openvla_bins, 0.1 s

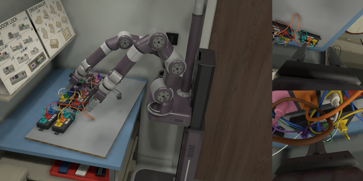R -431 -21 1917, -61 59 53, -28 46 -84, 5. L -237 76 1554, -62 65 45, -10 50 -86, 70. Base. Camera 1074, 6 -86 -51

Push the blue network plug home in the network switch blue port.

129 130 129 128 129 127 1 128 128 128 128 128 128 189 128 128 128
